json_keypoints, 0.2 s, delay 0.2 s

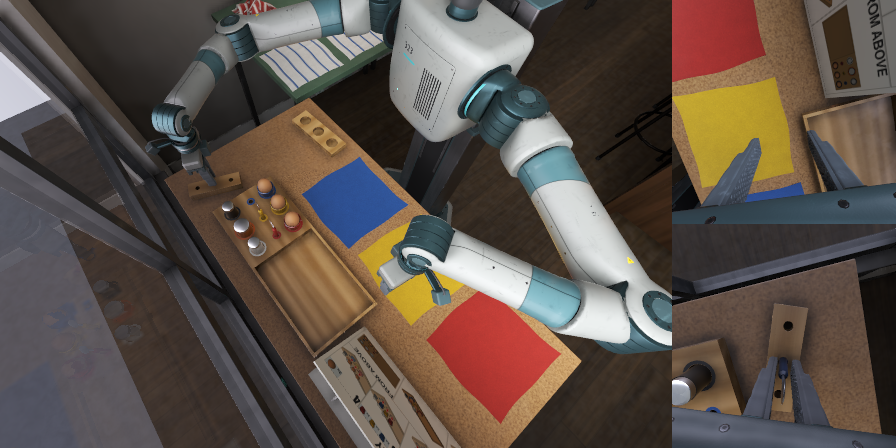R 719 -218 58, 0 0 -100, -26 -97 0, 20. L 436 379 166, 0 -1 -100, 100 1 0, 66. Base. Camera 658 467 892, -22 -37 -91, -86 52 -1
{"right": {"points": [719.0, -217.1, 177.7, 724.5, -198.4, 57.6, 714.1, -237.0, 57.7]}, "left": {"points": [435.9, 380.4, 285.6, 479.2, 379.7, 165.7, 392.8, 379.1, 165.6]}, "base": [0.0, 0.0, 0.000]}

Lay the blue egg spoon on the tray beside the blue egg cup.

{"right": {"points": [719.2, -217.0, 177.7, 723.8, -201.2, 57.7, 715.0, -234.0, 57.8]}, "left": {"points": [435.9, 380.3, 285.6, 479.3, 379.6, 165.7, 392.9, 379.0, 165.6]}, "base": [0.1, 0.0, 0.000]}
